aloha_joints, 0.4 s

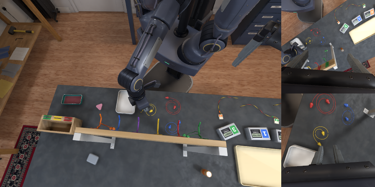R joints -66 75 -59 73 58 67 29, 480 154 933, -1 24 -97, 41 89 21, 27. L joints -62 16 -93 55 -1 115 -30, 349 379 1321, 0 0 -100, 0 100 0, 110. Torso joints 528. Camera 599 292 1570, -23 -29 -93, -67 74 -6
[-1.084, 0.280, -1.624, 0.967, -0.026, 2.013, -0.528, 1.00, -1.146, 1.306, -1.034, 1.280, 1.013, 1.175, 0.501, 0.25, 0.528]

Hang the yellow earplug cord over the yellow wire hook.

[-1.084, 0.281, -1.623, 0.966, -0.025, 2.013, -0.528, 1.00, -1.227, 1.436, -1.035, 1.199, 0.876, 1.207, 0.472, 0.27, 0.528]
